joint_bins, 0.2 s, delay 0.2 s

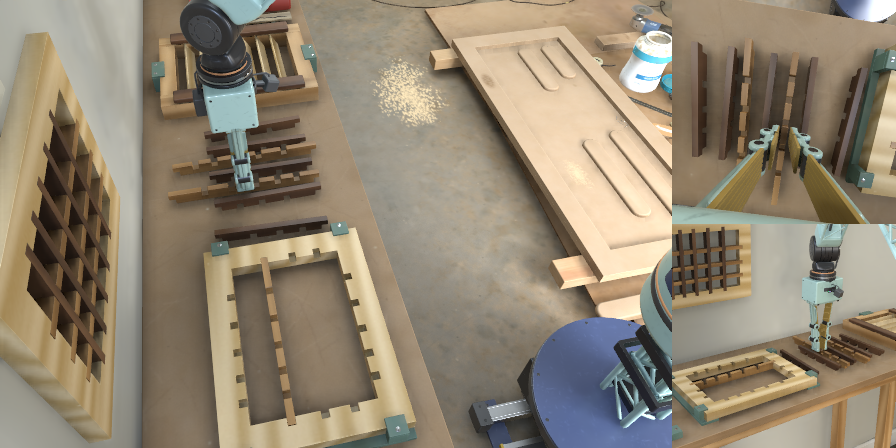R joints 26 58 77 0 45 -27, 874 -414 44, 0 0 -100, -2 100 0, 20. Torso joints 151. Camera 861 376 825, -14 -62 -77, -98 21 1

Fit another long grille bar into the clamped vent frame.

128 128 128 128 128 128 0 128
